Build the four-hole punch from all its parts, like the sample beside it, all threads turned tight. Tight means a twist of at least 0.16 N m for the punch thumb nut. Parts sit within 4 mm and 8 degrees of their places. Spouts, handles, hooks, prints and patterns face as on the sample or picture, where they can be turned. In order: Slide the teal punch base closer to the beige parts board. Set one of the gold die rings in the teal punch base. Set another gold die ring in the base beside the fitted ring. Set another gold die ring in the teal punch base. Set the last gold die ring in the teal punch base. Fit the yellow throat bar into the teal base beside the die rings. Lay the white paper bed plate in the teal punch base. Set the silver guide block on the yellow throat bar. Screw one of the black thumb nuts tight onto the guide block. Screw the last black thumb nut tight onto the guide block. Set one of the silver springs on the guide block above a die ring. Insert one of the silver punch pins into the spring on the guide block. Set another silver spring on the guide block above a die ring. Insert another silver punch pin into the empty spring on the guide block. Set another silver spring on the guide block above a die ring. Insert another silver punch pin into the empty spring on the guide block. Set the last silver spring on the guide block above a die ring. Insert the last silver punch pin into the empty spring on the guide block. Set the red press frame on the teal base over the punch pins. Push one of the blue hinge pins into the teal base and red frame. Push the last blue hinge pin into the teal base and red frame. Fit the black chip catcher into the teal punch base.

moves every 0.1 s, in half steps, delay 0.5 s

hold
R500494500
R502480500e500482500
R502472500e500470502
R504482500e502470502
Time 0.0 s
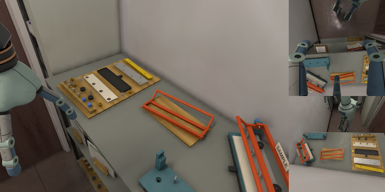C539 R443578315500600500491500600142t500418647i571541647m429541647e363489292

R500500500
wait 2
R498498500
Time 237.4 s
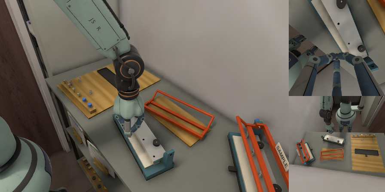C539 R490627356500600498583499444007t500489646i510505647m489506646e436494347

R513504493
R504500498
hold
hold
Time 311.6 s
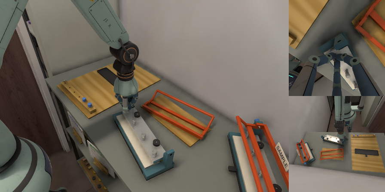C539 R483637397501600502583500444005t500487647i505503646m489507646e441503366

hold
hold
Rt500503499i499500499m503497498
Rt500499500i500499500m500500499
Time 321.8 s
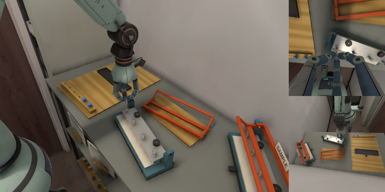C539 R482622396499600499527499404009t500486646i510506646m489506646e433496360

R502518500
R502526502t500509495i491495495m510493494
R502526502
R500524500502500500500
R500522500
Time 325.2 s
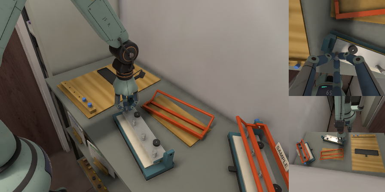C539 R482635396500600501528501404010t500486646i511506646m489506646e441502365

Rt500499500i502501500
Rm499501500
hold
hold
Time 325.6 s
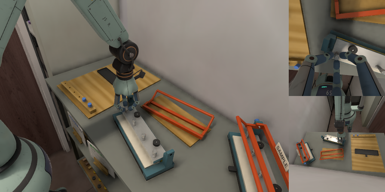C539 R482635396500600501528501404018t500481646i514509646m485508647e441502365

R500498500
R500496500t500493500i506503500m494504500
R500490500t500482500i516509500m484510500
R502482500t500471500i526514500m475515500
R508476495500504502500t500465500i532518500m469518500
R513474491500508502500t500474500
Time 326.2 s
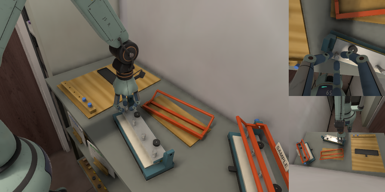C539 R482635396500600501528501404023t500480646i517510646m483510647e441502365

R523476486498514500500
R530482481498518500500
R538486482500522500500
R545490483498526500500
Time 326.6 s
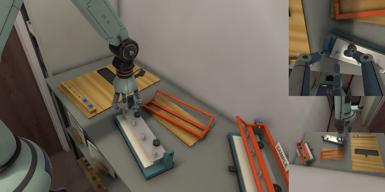C539 R483633396500600501528501404054t500464646i530517647m470517647e439501364

R549496489498526500500
R552498495498526500500
R552500499498526500500
R550502501500526500500
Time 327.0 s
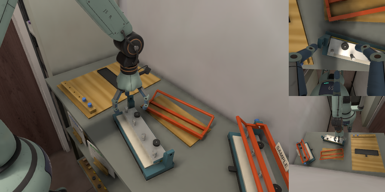C539 R487628393499600500519501402107t500437646i553530647m448530647e439500361

R548504501500526498500
R549508503498526498500
R547514505498526500500
R545522508500526500500
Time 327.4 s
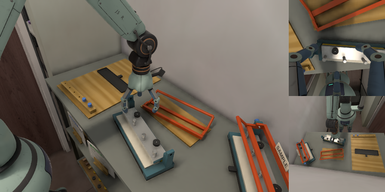C539 R498627391498600500499500400107t500438646i553531646m447531647e444502361

R545526510500526498500
R543528510500524498500
R541528512498524500500
R539528512498526500500
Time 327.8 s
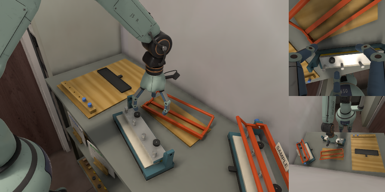C539 R509627391498600499479499402107t500438646i553531646m447531647e450508362

R541528510500526498500
R539526508500524498500
R531522509500518498500
R521516508500512498500
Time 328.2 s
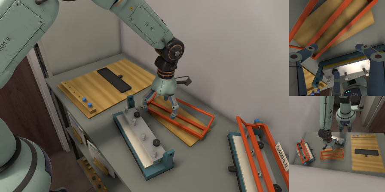C539 R519633393498600499460498408107t500438646i553531646m447531647e458515364

R512510503500508500500
R506506501500504500500
hold
hold
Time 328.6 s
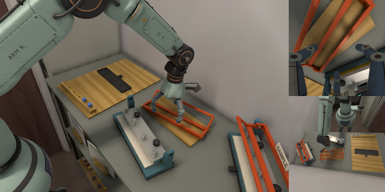C539 R527639395498600498443497418107t500438646i553531646m447531647e465525367

hold
hold
hold
R500502500
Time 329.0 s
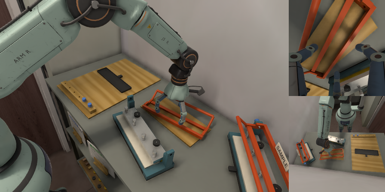C539 R531642396498600498438497422107t500438646i553531646m447531647e467528368

R500508500
R500518498500502500500
R498524498
R498526500
R500524500
R500522500
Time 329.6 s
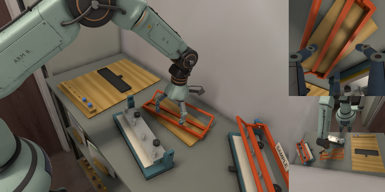C539 R531642396498600498438497422107t500438646i553531646m447531647e467528368

R500520500
R500516500
R500510500
hold
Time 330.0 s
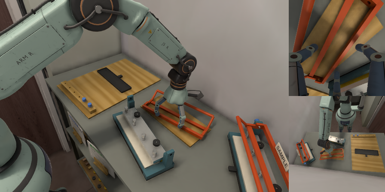C539 R530647396498600498437497422107t500438646i553531646m447531647e468531368

hold
hold
Rt500514500i489494500m510494500
hold
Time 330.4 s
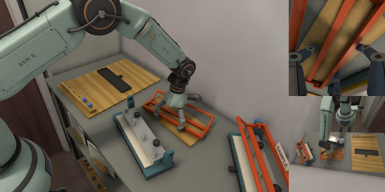C539 R530651396498600498437497422107t500438646i553531646m447531647e470533369

Ri489494500m510494500
Rt500494500i495497500m510494500
Rt500499500i494496500m507496500
Rt500507500i487492499m514492499
Rt500516499i481489496m518489496
hold
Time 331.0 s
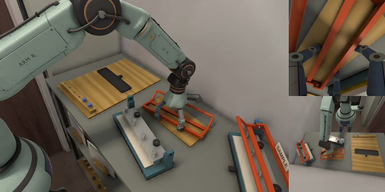C539 R530651396498600498437498422092t500446647i547527647m453527647e470533369

Rt500521498i481488495m520487495
Rt500521497m519486495
Ri484487496m518486496
Rm516486496
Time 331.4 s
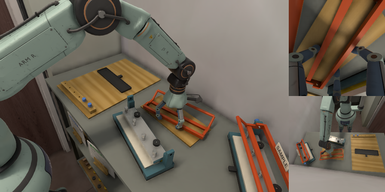C539 R530651396498600498437497422085t500444647i541524647m458525647e470533369

hold
R500498500
R500492500t500520498i485486496m516485496
R500482500
R502470500
R500468500i485485496m515484496
R500474500
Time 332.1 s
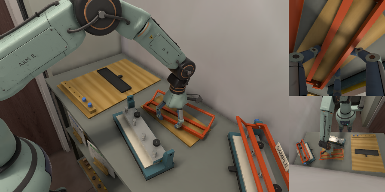C539 R530651396498600498437497422078t500446646i536523646m463524646e470533369

R500484500
hold
Ri486485495m515484495
R500498500502500498500
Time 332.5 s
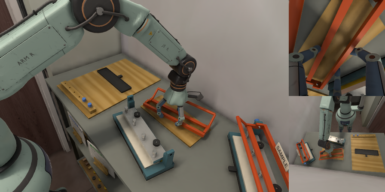C539 R531647396498600498437497422078t500446646i536523646m463524646e469532368

hold
hold
Ri487485496
hold
R500496500500498500500
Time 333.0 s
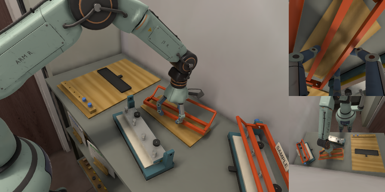C539 R531645396498600498437497422078t500445647i536522646m462523646e468530368

R498492500500492500500
R498488498502486500500i488484496m514484496
R498484498502480500500
R498478498502472498500
R498474498502466498500
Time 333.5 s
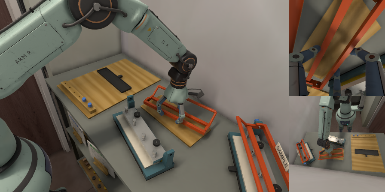C539 R531645396498600498437498422078t500445647i536522646m462523646e468529368

R498472498500464500500
R498472498500464500500
R498472498502464500500i488485496m512484496
R496472496502464500500
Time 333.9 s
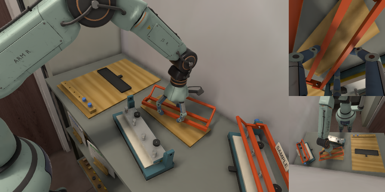C539 R530642396498600499448498415078t500445647i536521646m462522646e467528368

R496472496502462500500
R498472496502464500500
R498472496500464502500
R498472498500464500500
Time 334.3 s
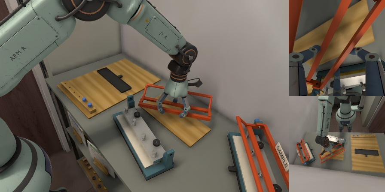C539 R530637396499600498473498404078t500444647i536521646m462522646e465525367

R498472498502462500500
R496474498502462500500i489485496m511484496
R496472496502464500500
R496474496500464500500
